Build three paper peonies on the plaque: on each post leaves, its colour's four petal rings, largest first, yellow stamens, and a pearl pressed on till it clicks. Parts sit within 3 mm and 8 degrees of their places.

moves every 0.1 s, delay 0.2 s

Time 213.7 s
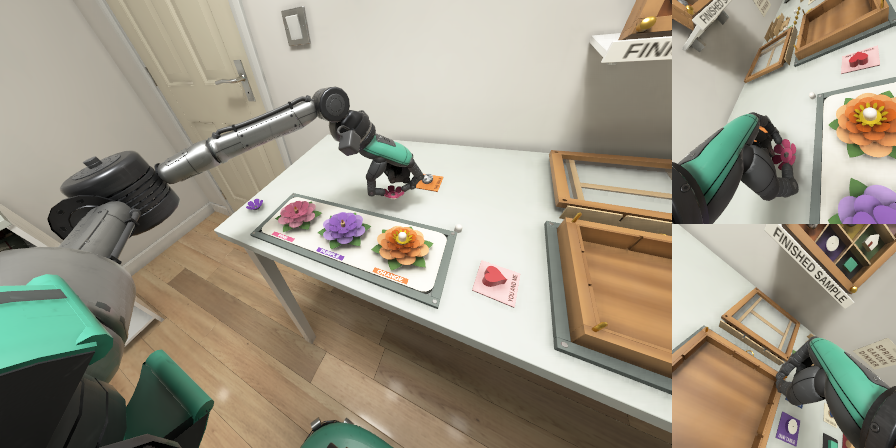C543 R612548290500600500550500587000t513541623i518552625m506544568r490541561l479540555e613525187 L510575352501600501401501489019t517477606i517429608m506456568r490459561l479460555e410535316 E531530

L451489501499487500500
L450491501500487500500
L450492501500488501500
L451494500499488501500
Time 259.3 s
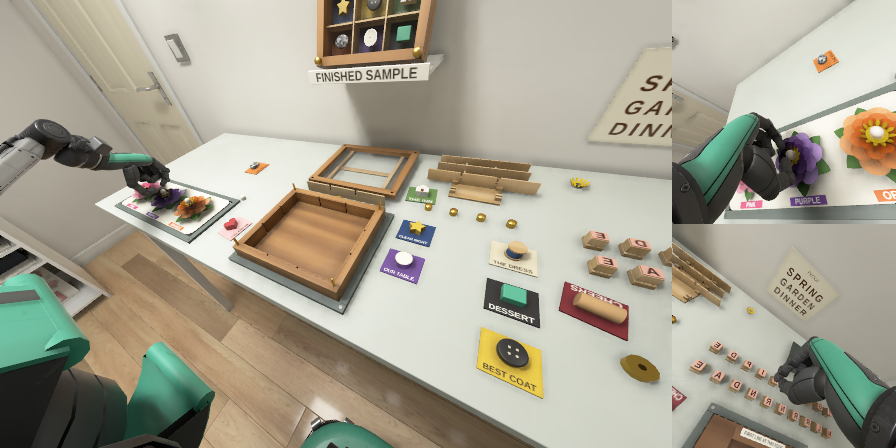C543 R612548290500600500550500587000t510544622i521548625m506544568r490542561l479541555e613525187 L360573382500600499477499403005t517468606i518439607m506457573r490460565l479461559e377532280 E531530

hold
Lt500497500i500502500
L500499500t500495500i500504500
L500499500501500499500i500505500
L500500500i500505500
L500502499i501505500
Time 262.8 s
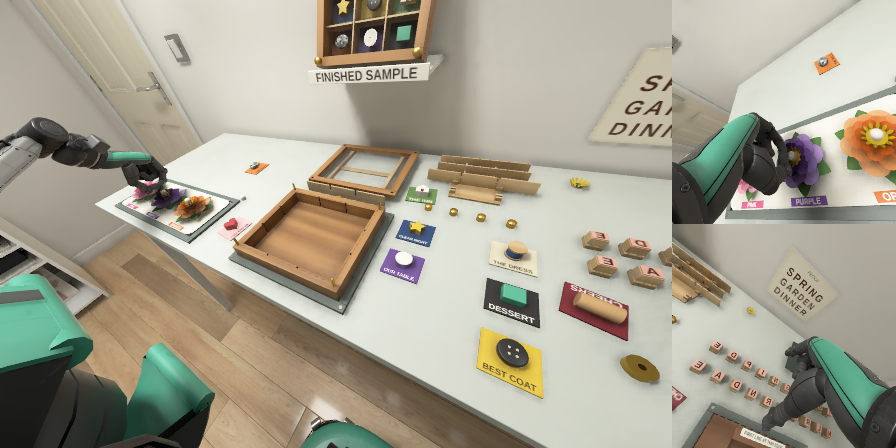C543 R612548290500600500550500587070t513488623i517602625m506544574r490540566l479539559e613525187 L360572382500600500477500403000t517458606i519446608m507457569r490459561l479460555e377531280 E531530

R500503512500503500500t501508501i499490501 L505490498500498500500i500502499
R500507525500507500500t501511501i498488501 L511480497500496500500
R501511539500511500500t501512501i499489497 L519470495500493500500t500498499
R501514549500514500500t500510498i499490490 L526464493500491500500e496501488
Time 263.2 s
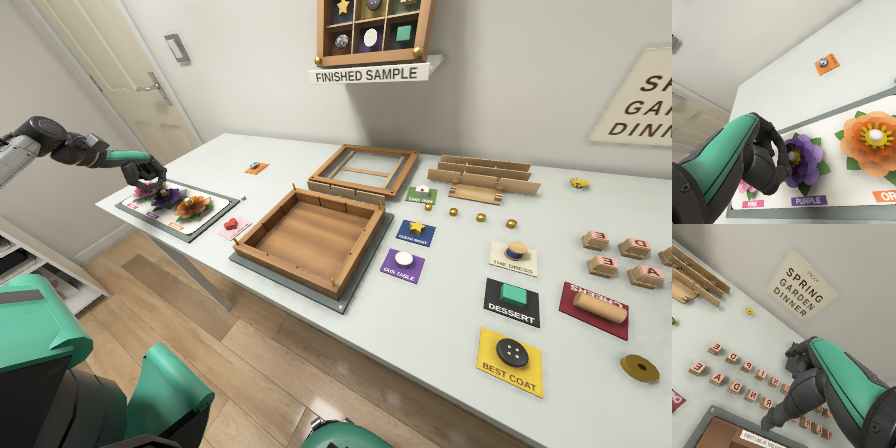C543 R612549293500600500552500585062t514493624i516596626m506544574r490540566l478539560e613524193 L362569382500600500479500402000t517458606i519446608m507457569r490459561l479460555e377531278 E531530

R501518552500515499500t500511492i500488484e494496554 L530463492499489500500e497501492
R500521552500514499500t501513483i501489485 L530467492499489500500e498498495
R500519551501514499500t501510485i501491491 L525473494500491500500i501501499
R500523549501514499500t501509489i501497497 L518483495500494500500
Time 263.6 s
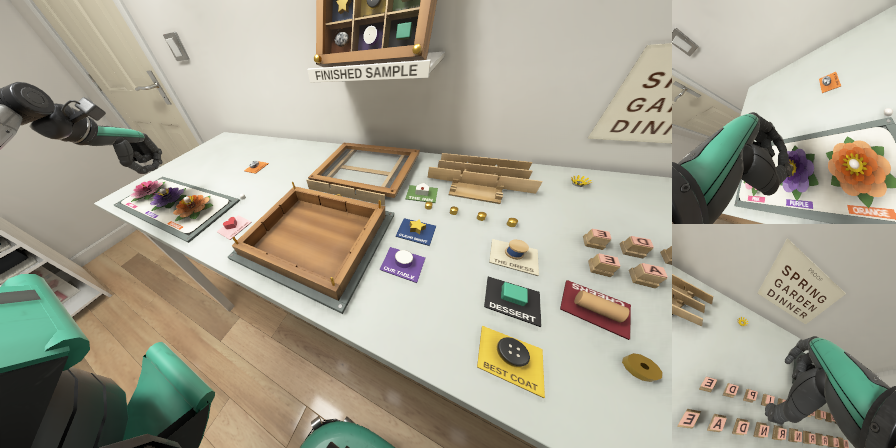C544 R612555313500600499568501573039t515508620i515580613m506544574r490540566l478539560e610522215 L372554379500600500493500400000t517458606i519446608m507457569r490459561l479460555e375530274 E531530

R501526549501514499500t500504496i501498499 L510492498499497499500
R501527549501513499500t500503499i500499500
R500528548501513499500t500502500i500498500 L500500500i500502499
R500527544501512499500t500505499i500495499m500500498r500500498l501500498 L499499499500500500500
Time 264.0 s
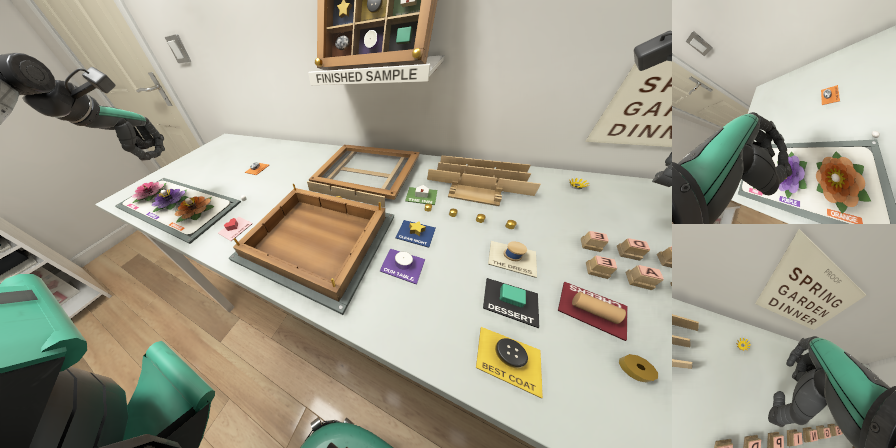C543 R612566335500600499581501558026t517518606i517575607m506544574r490540566l478539560e600525238 L379548378500600500501500400000t517458606i520446608m506457569r490459561l479460555e375530275 E531530

R501522534501510499500t500501500i500499500m500499500r499500500l501500500
R501515522501507499500i500501500r500500501
R501508512m500500501l500500501
R501504505
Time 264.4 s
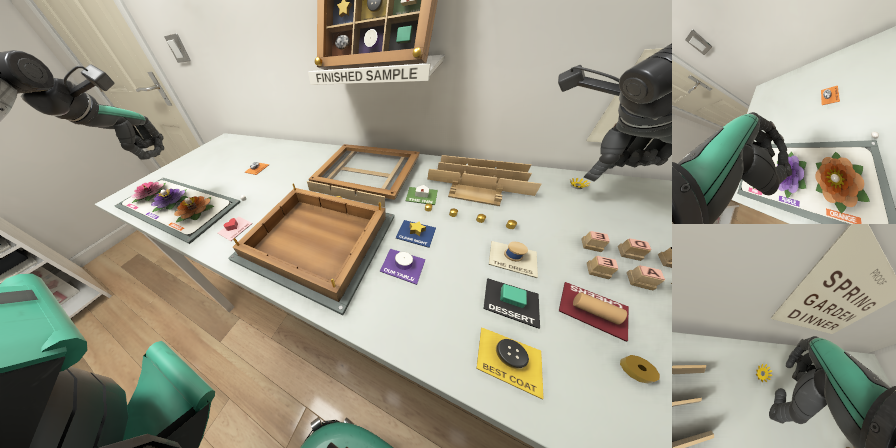C543 R612576351500600499589500545021t516521606i517572607m506543574r490540565l479539559e584529255 L379548377500600500501500400000t517458606i519446608m506457569r490459561l479460555e375530274 E531530

R500501502501501500500
R500500500 L501500500
R500499500500500500500
L500500500
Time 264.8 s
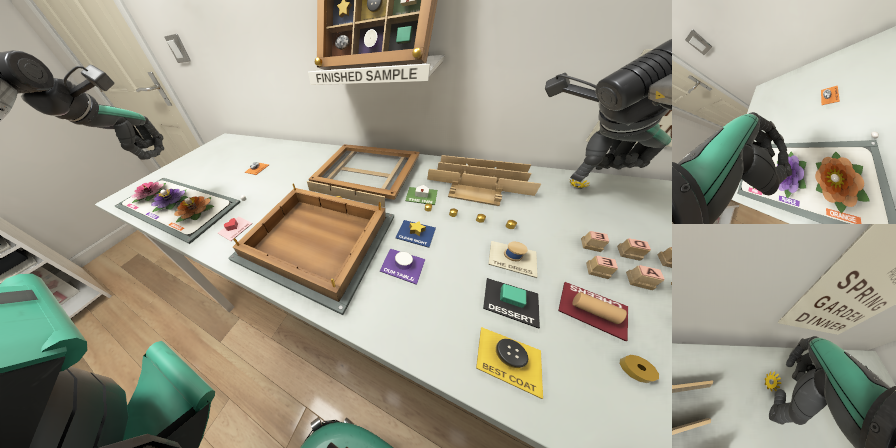C543 R612578354500600500590500543023t516520607i517573607m506544574r490540566l479539560e581530257 L379548377500600500501500400000t517458606i519446608m506457569r490459561l479460555e375530274 E531530

hold
hold
R498507500
R497515501500499500500
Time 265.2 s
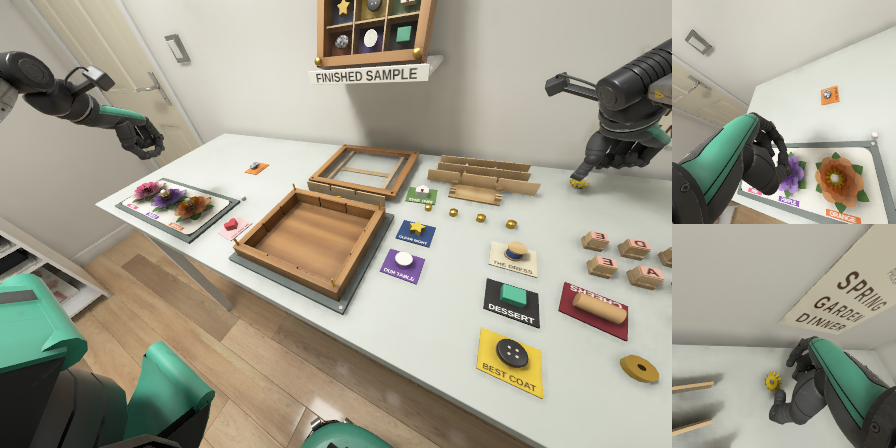C543 R612578354500600500590500543024t516520607i517573607m506544574r490540566l479539560e581530257 L379548378500600500501500400000t517458606i519446608m506457569r490459561l479460555e375530274 E531530

R498517501
R499513501
R500507500
hold
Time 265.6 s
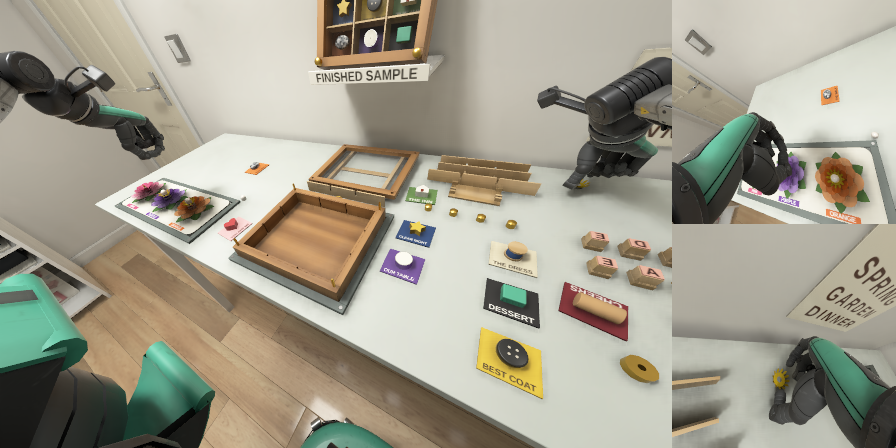C543 R611584354500600500590500544024t516520607i517573607m506544574r490540566l479539560e581533257 L379548378500600500501500400000t517458606i519446608m506457569r490459561l479460555e375530274 E531530

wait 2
Rt501506500i501495501
R500499499t501511500i501489501
Rt500502500i500499500m500500499r500500499
Rt500501499i500499499m500500497r500500497l500500498
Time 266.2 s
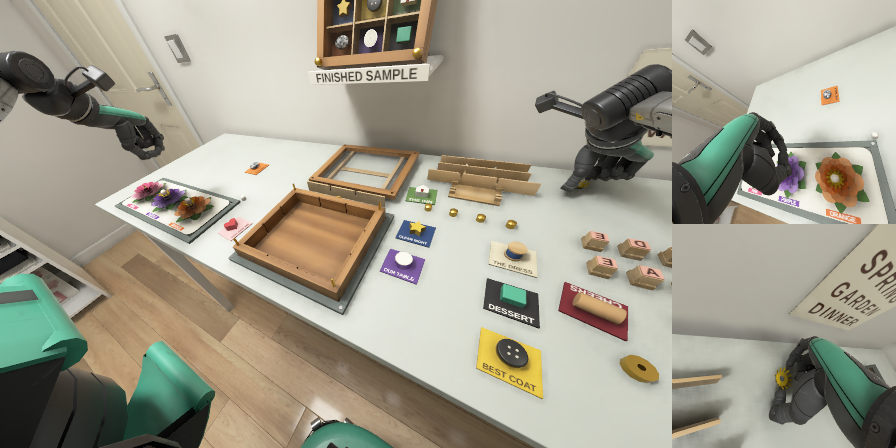C543 R611585354500600500590500544020t517523607i517571608m506544574r490540566l479539560e581533257 L379548378500600500501500400000t517458606i519446608m506457569r490459561l479460555e375530274 E531530

Rt500501499i500499498
Ri500498499m500500497r500500497l500500497
Rm500500497r500500498
Ri500499500m500500503r500500502l500500502
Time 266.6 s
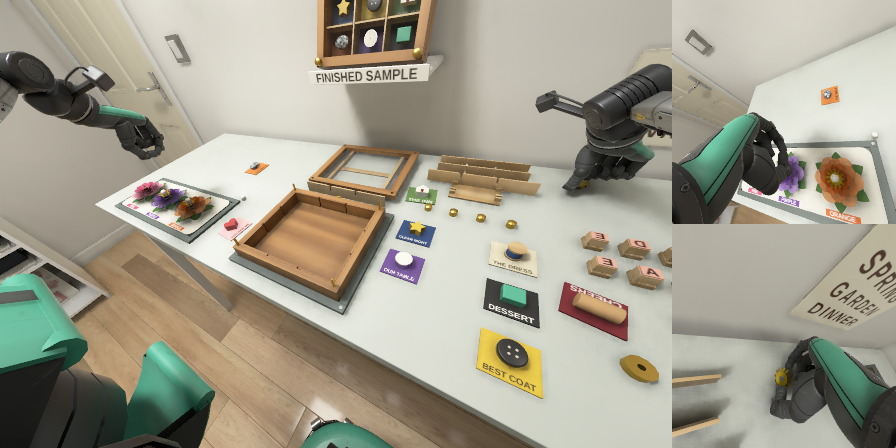C543 R611585354500600500590500544014t517526606i517568607m506544571r491540563l479539557e581533257 L379548378500600500501500400000t517458606i519446608m506457569r490459561l479460555e375530274 E531530

Ri500498500m500500502r499500501l500500501
Rt500502500m499500500r499501500l500501500
R499495500m500500497r500501498l501501498
R498488499m500500497r500501498l501501498
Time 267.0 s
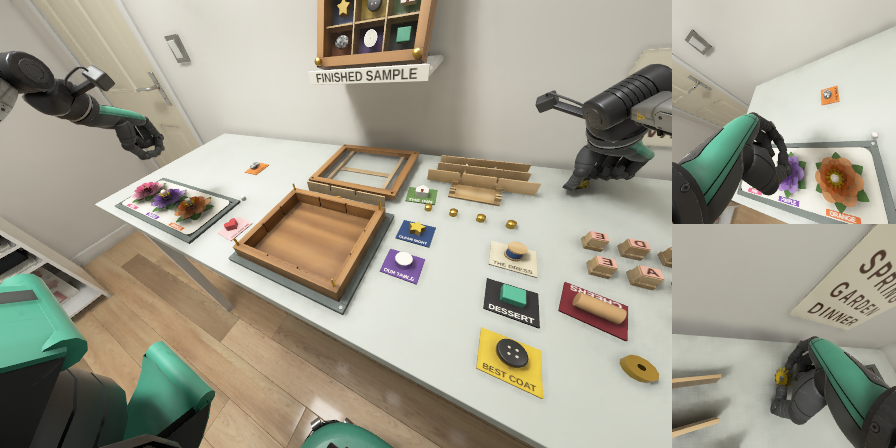C543 R611585354500600500590500544014t517526606i517567607m506544573r490540564l478539558e581533257 L379548378500600500501500400000t517458606i519446608m506457569r490459561l479460555e375530274 E531530

R493481494i500498499r500500498
R484476485m500500499l500500499
R476474478
R472473475
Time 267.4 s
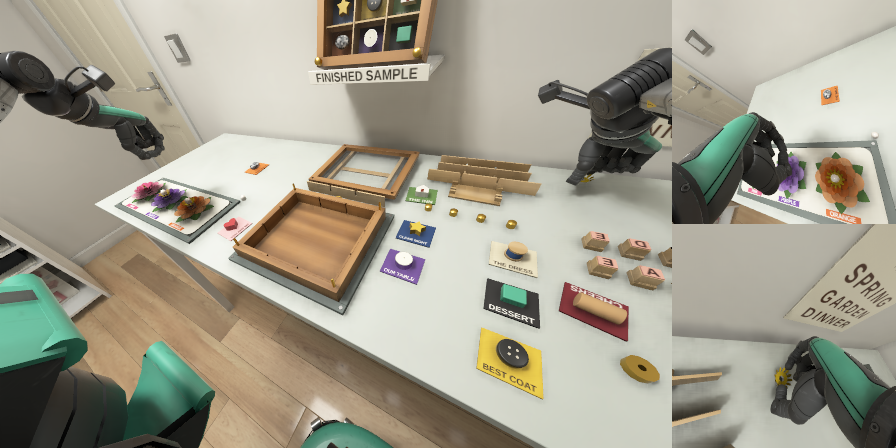C543 R608578351500600500590500544014t517527607i517567607m506544569r490541561l479540556e586529253 L379548378500600500501500400000t517458606i519446608m506457569r490459561l479460555e375530274 E531530

R470475474
R469478473
R473483476
R479488482
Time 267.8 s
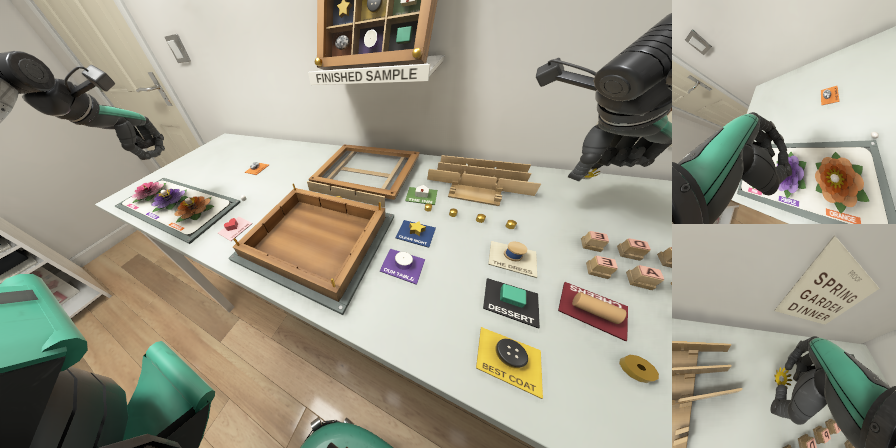C543 R596568340501600501590499544014t517527607i517567607m506544569r490541561l479540555e594524245 L379548378500600500501500400000t517458606i519446608m506457569r490459561l479460555e375530274 E531530

R487493489
R494498495
hold
hold
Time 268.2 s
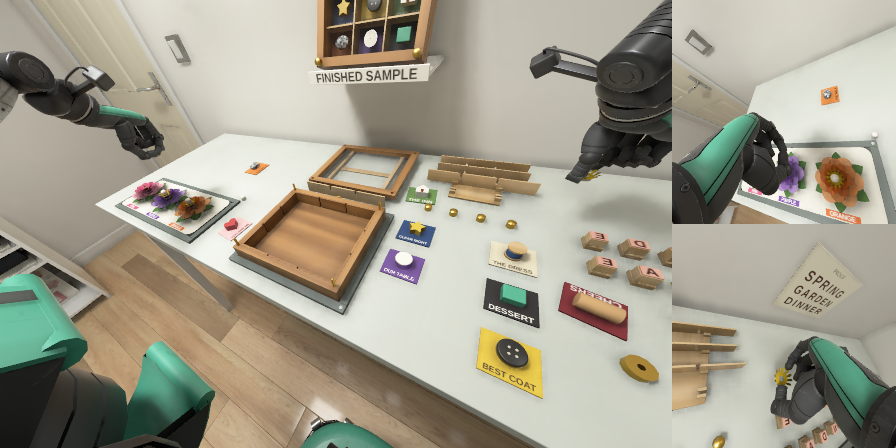C543 R590564335500600500590500544014t517527607i517567607m506544569r490541561l479540555e596522242 L379548378500600500501500400000t517458606i519446608m506457569r490459561l479460555e375530275 E531530

hold
B500501500
B500503500
B499507500
B499511500
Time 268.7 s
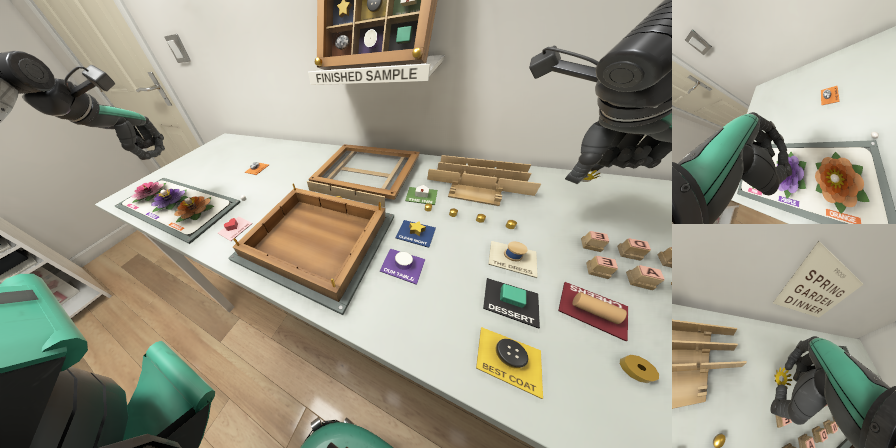C543 R590564335500600500590500544014t517527607i517567607m506544569r490541561l479540555e596522242 L379548378500600500501500400000t517458606i519446608m506457569r490459561l479460555e375530275 E531530

B498515500
R499499500 B498519500
B497523500
B497526501
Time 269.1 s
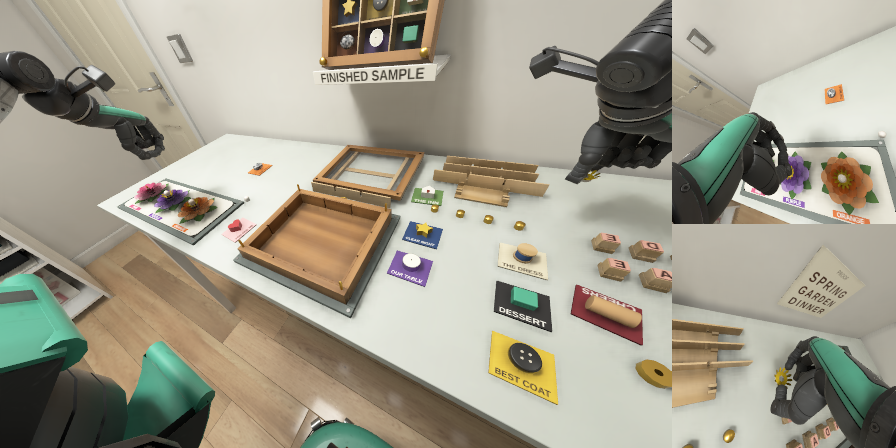C543 R590564335500600500590500544014t517527607i517567607m506544569r490541561l479540555e595522243 L379548378500600500501500400000t517458606i519446608m506457569r490459561l479460555e374530275 E531530

B497530501
B497533500
B496536500
B495539501
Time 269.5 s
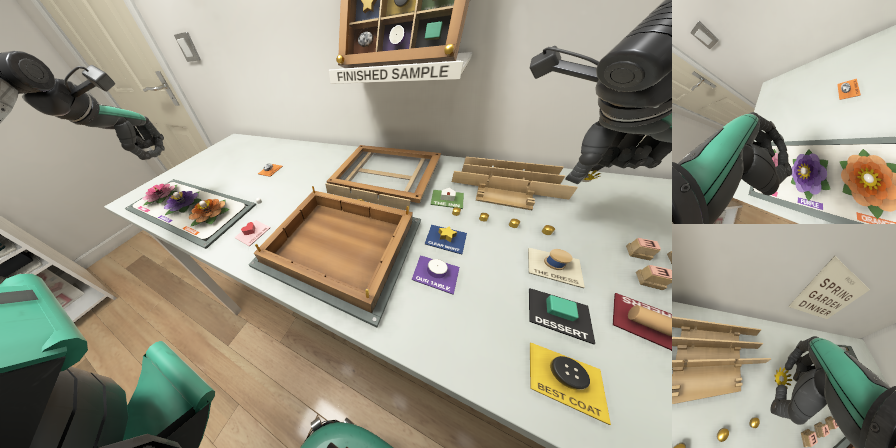C543 R590564335500600500590500544014t517527607i517567607m506544569r490541561l479540555e594522243 L379548378500600500501500400000t517458606i519446608m506457569r490459561l479460555e373530276 E531530

B495542501
B495545500
B495548500
B494550500
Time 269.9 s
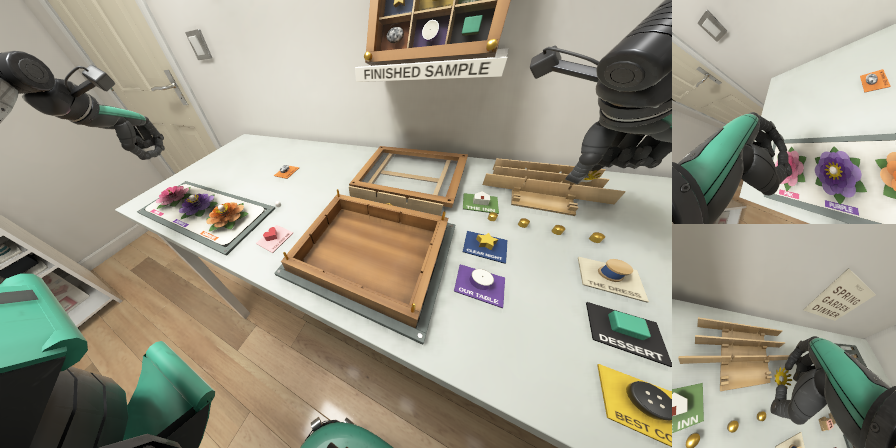C543 R590564335500600500590500544014t517527607i517567607m506544569r490541561l479540555e594522243 L379548378500600500501500400000t517458606i519446608m506457569r490459561l479460555e373530276 E531530

B494552501
B494554501
B494556501
B493558500
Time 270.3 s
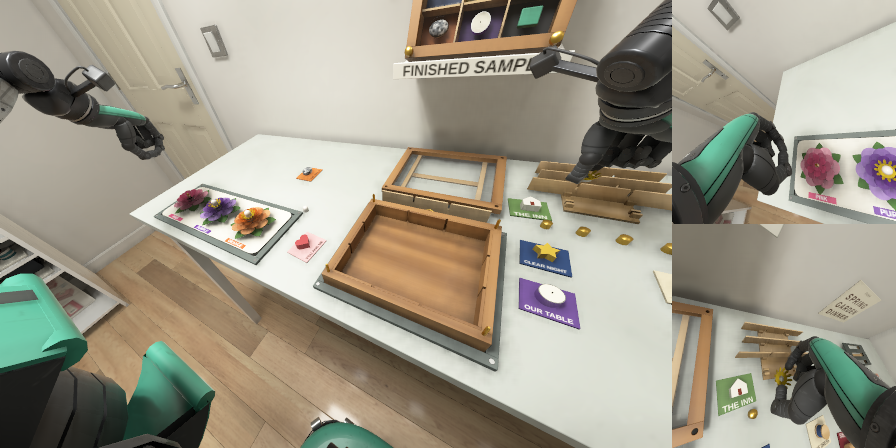C543 R590564335500600500590500544014t517527607i517567607m506544569r490541561l479540555e596522242 L379548378500600500501500400000t517458606i519446608m506457569r490459561l479460555e375530274 E531530

B493559501
B493560501
B493561501
B493562500
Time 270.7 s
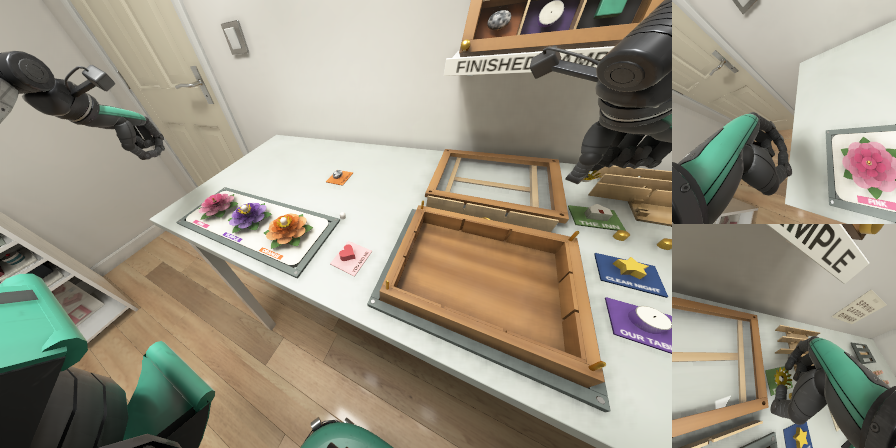C543 R590564335500600500590500544014t517527607i517567607m506544569r490541561l479540555e593522244 L379548378500600500501500400000t517458606i519446608m506457569r490459561l479460555e372530276 E531530

B493562500
B493562501
B493562501
B493562501
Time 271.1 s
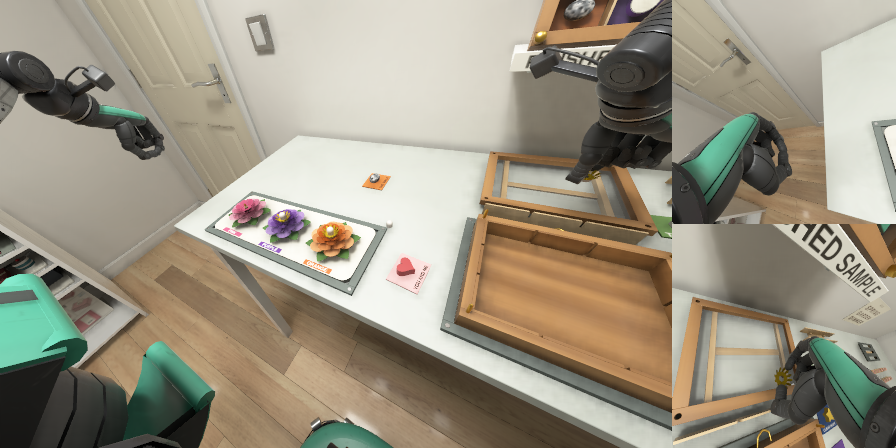C543 R590564335500600500590500544014t517527607i517567607m506544569r490541561l479540555e593522244 L379548378500600500501500400000t517458606i519446608m506457569r490459561l479460555e372530276 E531530

B493562500
B494561501
B494559501
B493558501
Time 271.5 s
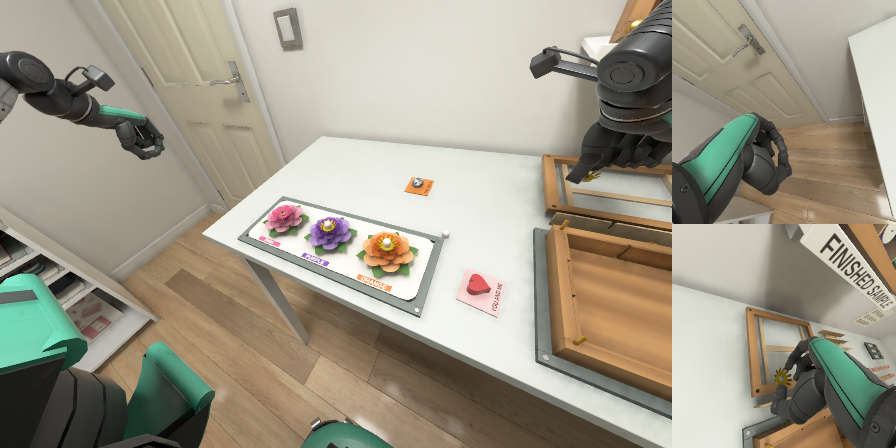C543 R590564335500600500590500544014t517527607i517567607m506544569r490541561l479540555e593522244 L379548378500600500501500400000t517458606i519446608m506457569r490459561l479460555e372530276 E531530

B493557500
B494555500
Rt500503498i500498500m500500499r500501499 B494553501
B494551501
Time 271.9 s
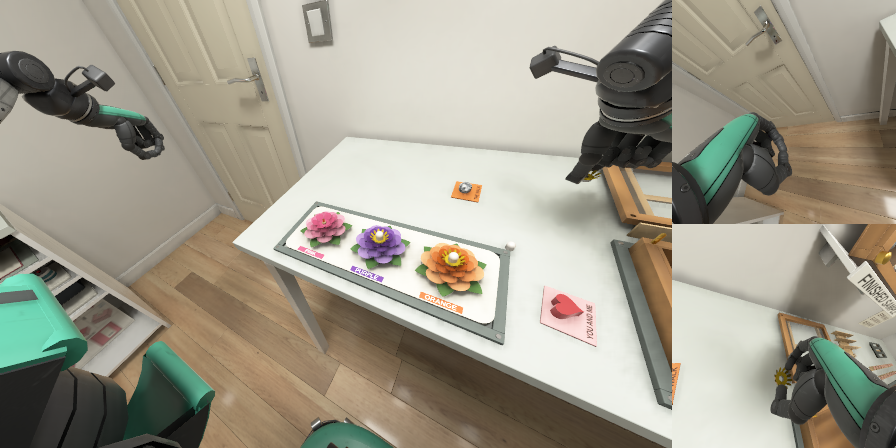C543 R590564335500600500590500544014t517527607i517567607m506544569r490541561l479540555e594522244 L379548378500600500501500400000t517458606i519446608m506457569r490459561l479460555e373530276 E531530

B495548501
B495546500
B495543500
B495540500
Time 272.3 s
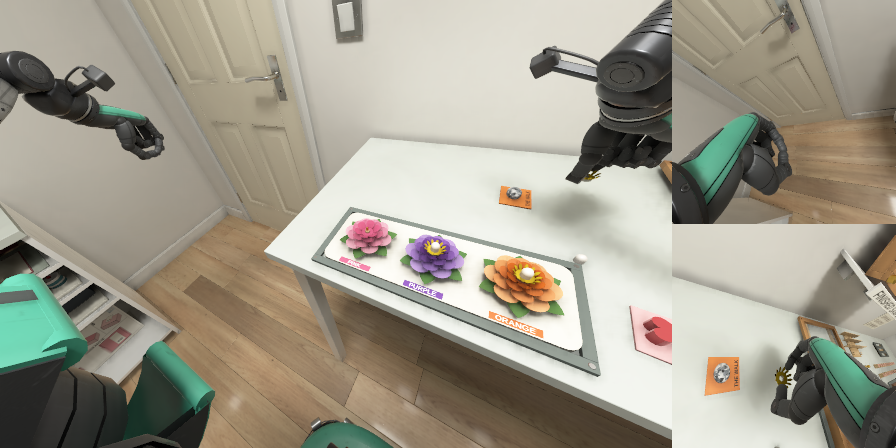C543 R590564335500600500590500544013t517527606i517568608m506544568r490541561l479540555e594522243 L379549378500600500501500400000t517458606i519446608m506457569r490459561l479460555e373530275 E531530

B496537501
B496534501
B497531501
B497528500
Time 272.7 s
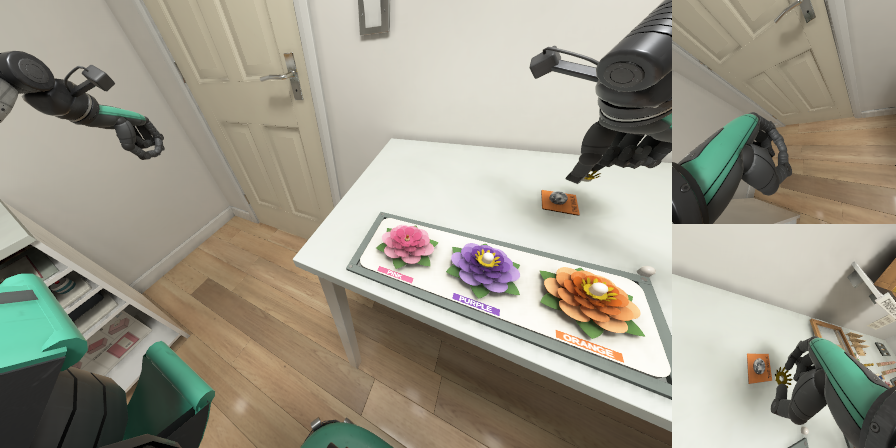C543 R590564335500600500590500544013t517527606i517568608m506544568r490541560l479540555e595522243 L379548378500600500501500400000t517458606i519446608m506457569r490459561l479460555e374530275 E531530

B497524500
B498520500
Rt500501500 B498516500
B499512500
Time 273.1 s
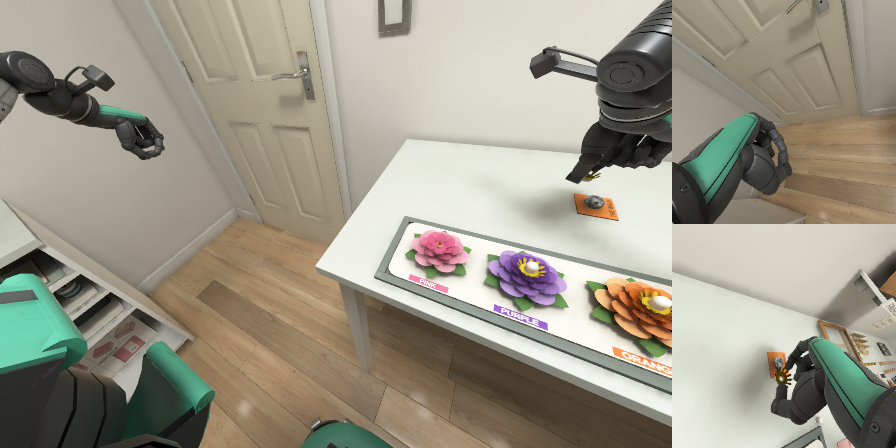C543 R590564335500600500590500544013t517527606i517568608m506544568r490541560l479540555e596522242 L379549377500600500501500400000t517458606i519446608m506457569r490459561l479460555e375530275 E531530

B499508500
B500505500
hold
Li500501499
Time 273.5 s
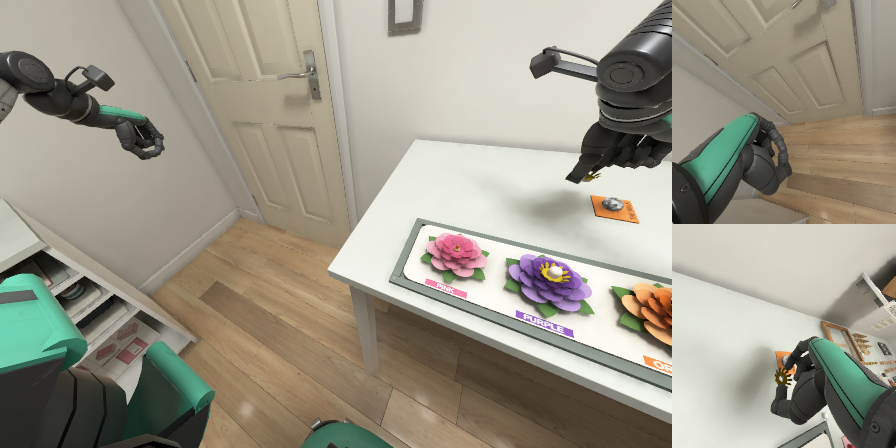C543 R590564335500600500590500544014t517527606i517567608m506544568r490541560l479540555e597522242 L379549378500600500501500400000t517458606i519446608m506457569r490459561l479460555e376530274 E531530

hold
hold
hold
E499500
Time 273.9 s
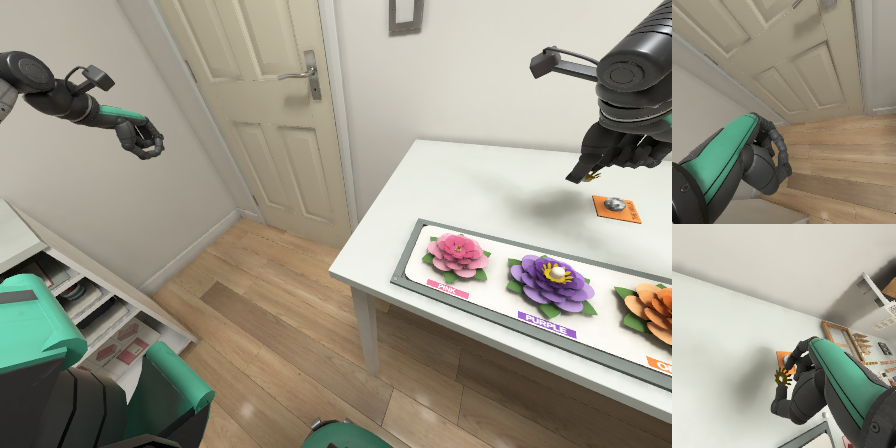C543 R590564335500600500590500544014t517527606i517567608m506544568r490541560l479540555e596522242 L379548378500600500501500400000t517458606i519446608m506457569r490459561l479460555e375530274 E531530

Li500502499 E484500
E456500
E421501
E393501
E379501
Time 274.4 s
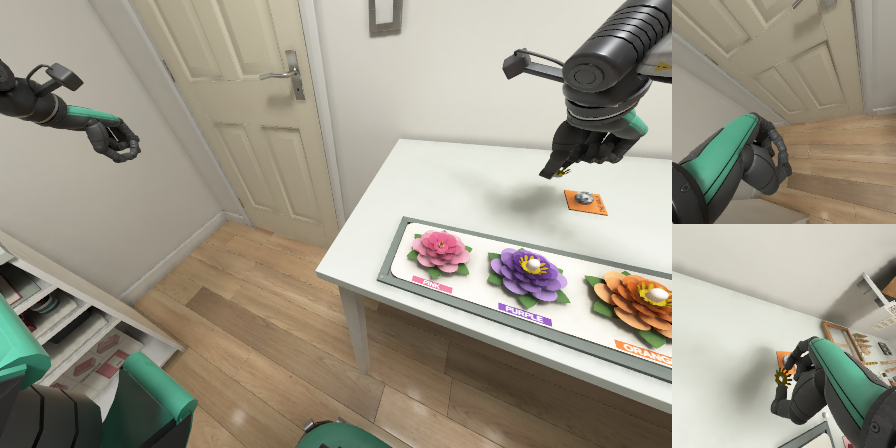C545 R574564347500600500583500556014t517527606i517567608m506544568r490541560l479540555e594522256 L360548360500600500515500401000t517458606i519446608m507457569r490459561l479460555e370530257 E523530

E383501
E406501
E441500
hold
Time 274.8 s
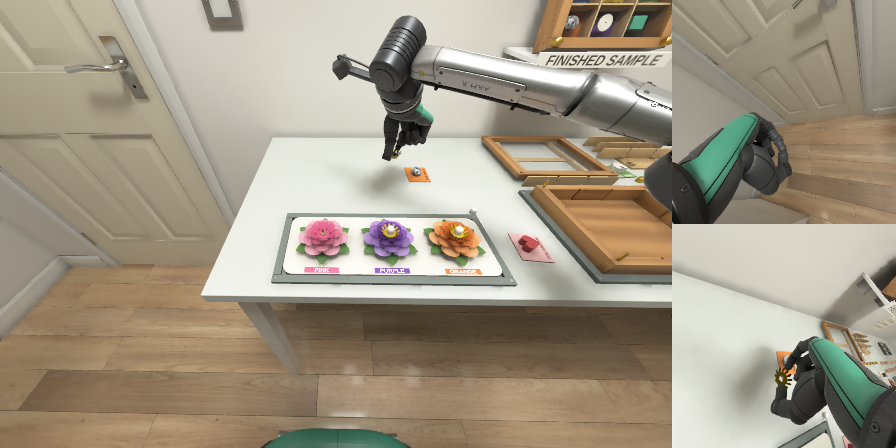C546 R512564369500600500548500587014t517527606i517567608m506544568r490541560l479540555e571522297 L316548284500600500558500419000t517458606i519446608m507457569r490459561l479460555e371530197 E495530

hold
hold
hold
Ri500497498
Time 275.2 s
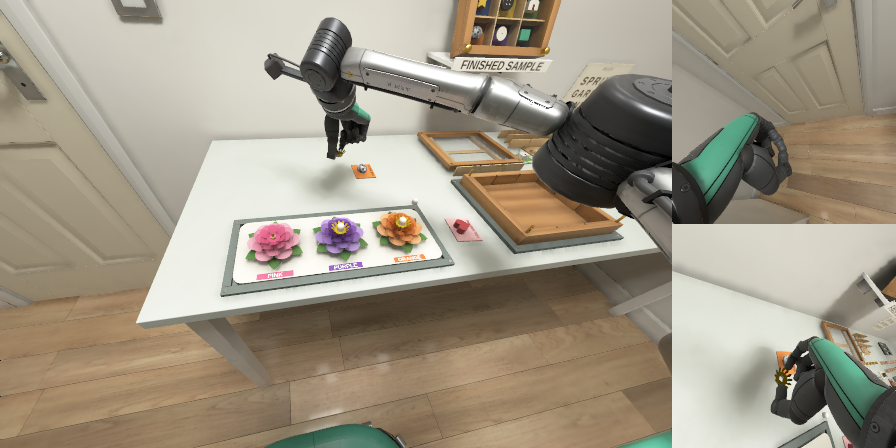C546 R499564370500600500540500592014t517527606i517567608m506544568r490541560l479540555e564522304 L311548266500600500566500424000t517458606i519446608m507457569r490459561l479460555e375530185 E489530

hold
R499499498
R495497489500498500500
R489495477500495500500
R483494464500493500500
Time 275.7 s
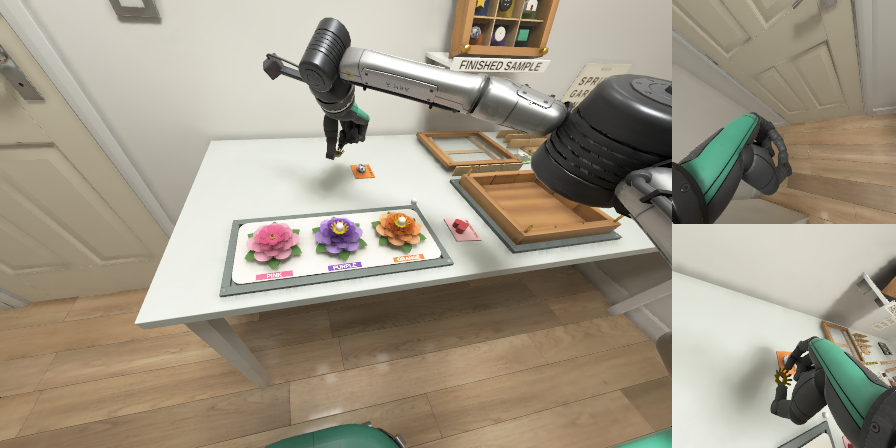C546 R499564370500600500540500592014t517527606i517567607m506544568r490541560l479540555e564522304 L311548266500600500566500425000t517458606i519446608m507457569r490459561l479460555e375530185 E489530

R478494456500492500500
R476497452500491500500
R475500451500491500500
R476503451500491500500
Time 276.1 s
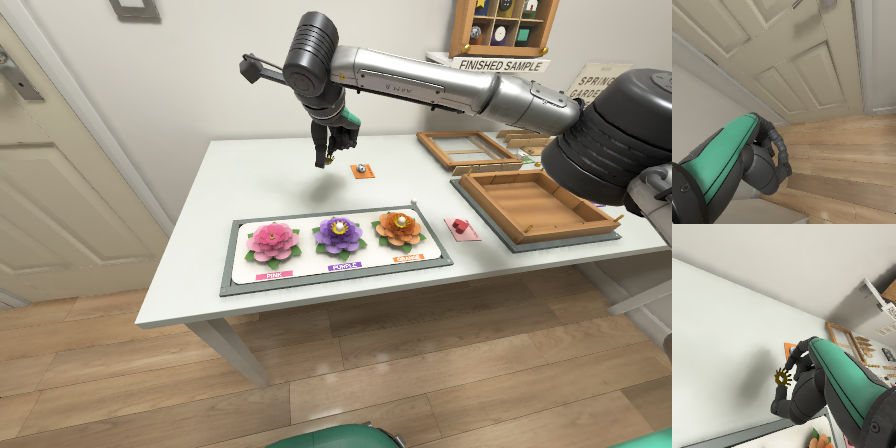C546 R491562354500600501530499596014t517527606i517567607m506544568r490541560l479540555e566520304 L311548266500600500566500425000t517458606i519446608m507457569r490459561l479460555e375530185 E489530

R476505451499490500500
R476509452499490500500
R477511456499491500500
R483510466500494500500
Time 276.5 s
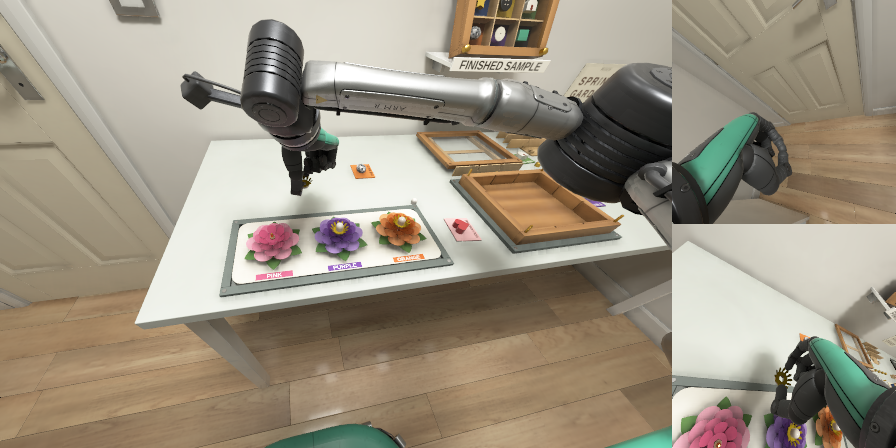C546 R481564333500600501516499599014t517527606i517567607m506544568r490541560l479540555e562520304 L311548266500600500566500425000t517458606i519446608m507457569r490459561l479460555e375530185 E489530

R489507477500496500500
R494504487499497500500
R497502494
hold
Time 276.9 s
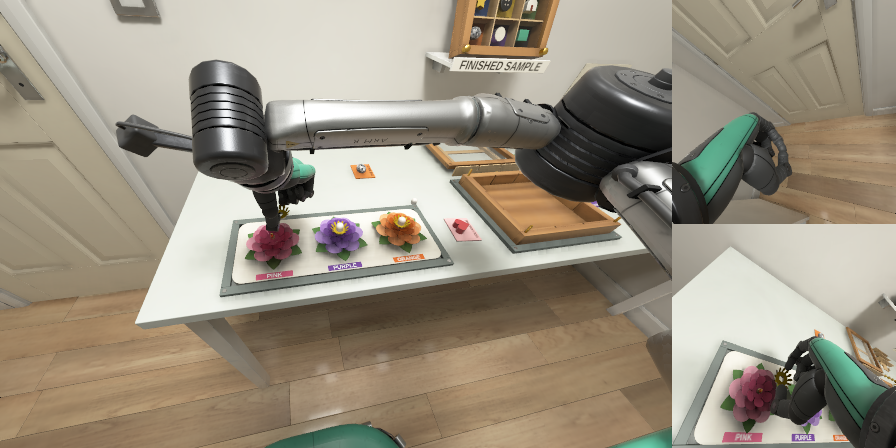C546 R474568319500600501507499600014t517527606i517567607m506544568r490541560l479540555e558521305 L311548266500600500566500425000t517458606i519446608m507457569r490459561l479460555e375530185 E489530

R500500500500500500500
hold
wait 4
R497502497
R495504494500500501500
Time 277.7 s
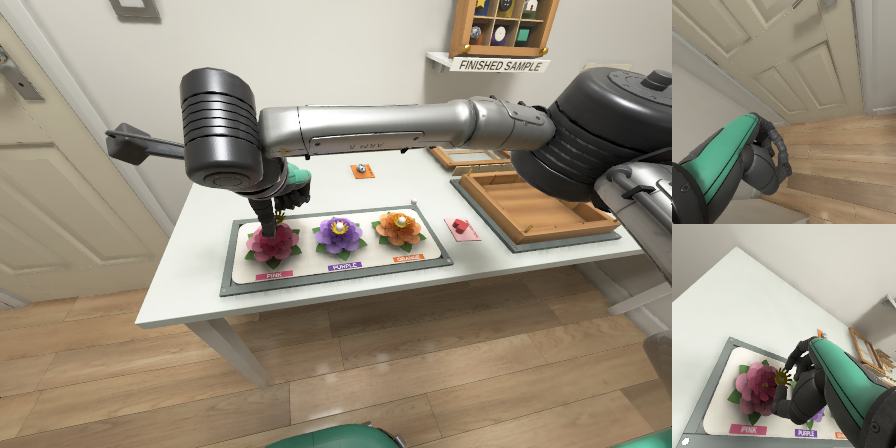C546 R474568319500600500507500600014t517527606i517567607m506544568r490541560l479540555e558521305 L311548266500600500566500425000t517458606i519446608m507457569r490459561l479460555e375530185 E489530

R494506494
R495507495499500501500
R497508497
R499508498
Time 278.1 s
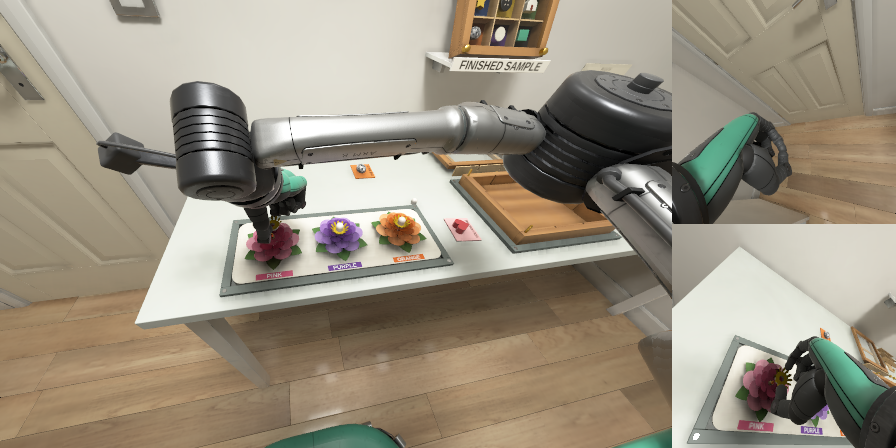C546 R472571316499600500507500600014t517527606i517567607m506544568r490541560l479540555e556522305 L311548266500600500566500425000t517458606i519446608m507457569r490459561l479460555e375530185 E489530

R500509499
R500509500
R500508500
R500505500
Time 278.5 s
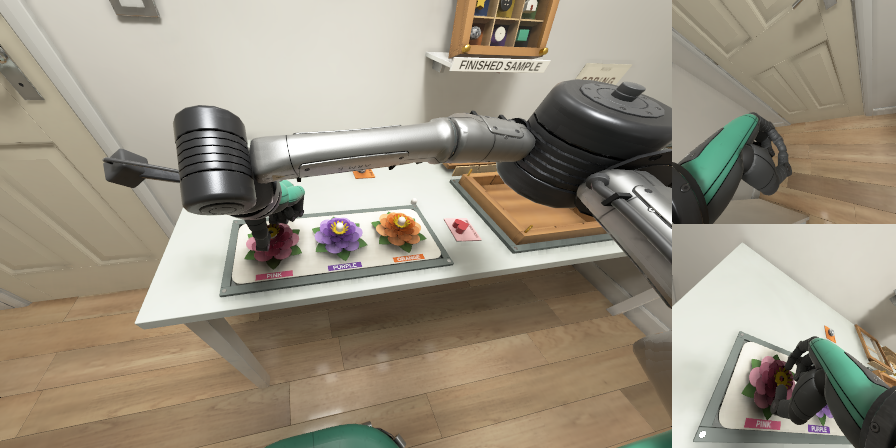C546 R471574316499600499507501600014t517527606i517567607m506544568r490541560l479540555e555524306 L311548266500600500566500425000t517458606i519446608m507457569r490459561l479460555e375530185 E489530

hold
hold
R500500500
hold
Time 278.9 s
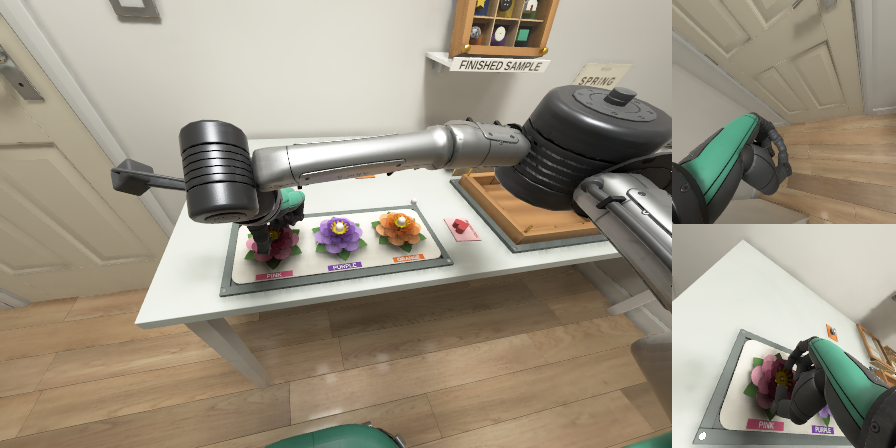C546 R471576316499600499507501600014t517527606i517567607m506544568r490541560l479540555e555525306 L311548266500600500566500425000t517458606i519446608m507457569r490459561l479460555e375530185 E489530

Ri500498500
Rt500501500i500499500
R500499500t500499500i500501500
R500498500t500498500
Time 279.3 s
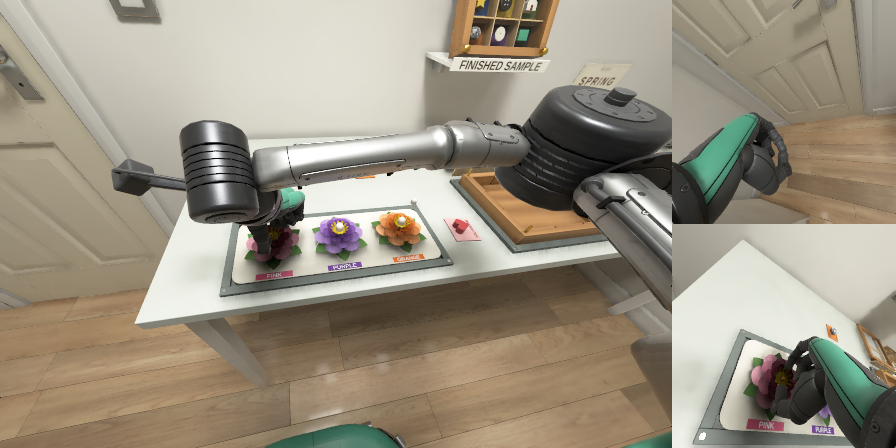C546 R471576316499600499507501600014t517527606i517567608m506544568r490541560l479540555e555525306 L311548266500600500566500425000t517458606i519446608m507457569r490459561l479460555e375530185 E489530

R501497500t500497500i500503500
R504491501t499494500i499506500m500500502r500500502l500500501
R509486504500499500500m500500504l500500502
R523488511500497500500m500500505
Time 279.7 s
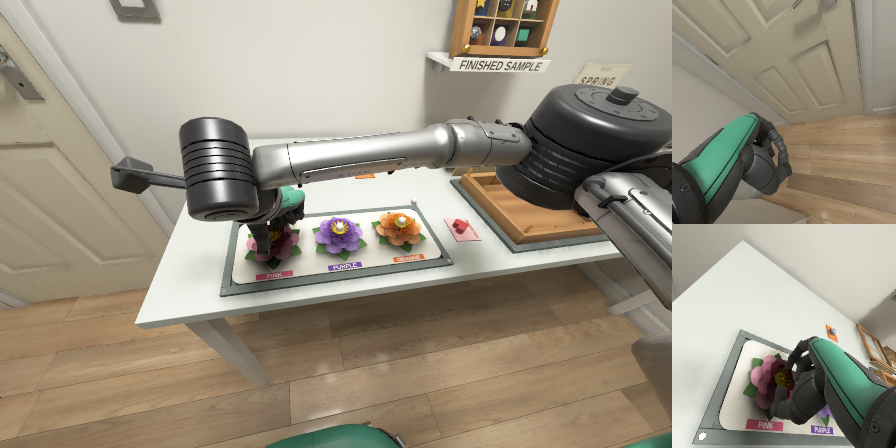C546 R472574316499600499507501600019t517523606i517570608m506544568r490541561l478540556e556524306 L311548266500600500566500425000t517458606i519446608m507457569r490459561l479460555e375530185 E489530

R537493519500495500500t500499500r500500502l500500502
R546496523500493500500m500500502r500500502
R549498525500493500500m500500501r500500502
R550499525501493500500m500500501l501500501
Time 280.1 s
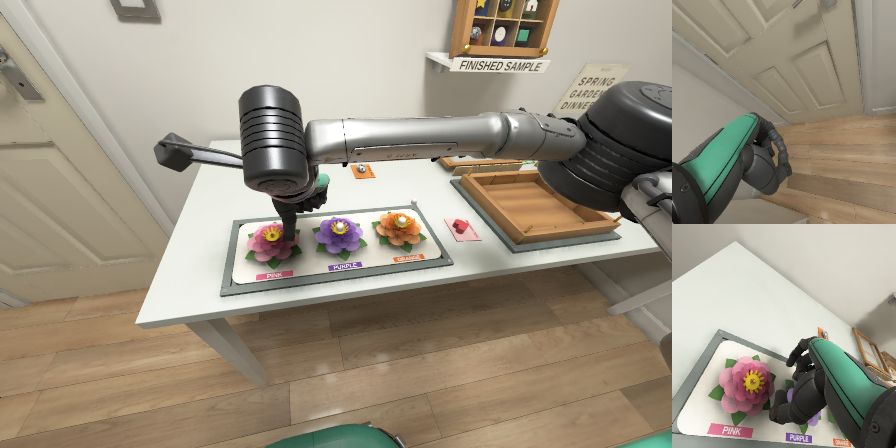C546 R485571323499600499500501600024t516520606i516574607m506543573r490541564l478540558e573523303 L311548266500600500566500425000t517458606i519446608m507457569r490459561l479460555e375530185 E489530

R549500525501493499500r500499501
R549502524500493499500r500499501l500499501
R549503525500493500500r500499501l500499501
R549505525500493500500
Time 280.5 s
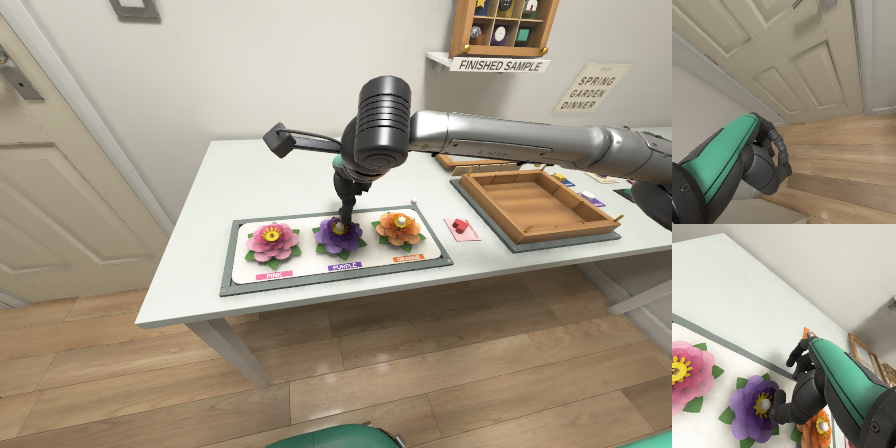C546 R506571335499600500489500599024t516520606i516574607m506543574r490541565l479540559e594526292 L311548266500600500566500424000t517458606i519446608m507457569r490459561l479460555e375530185 E489530

R549506524500493500500
R549507524500493499500
R548508524500493499500
R547509524501494500500
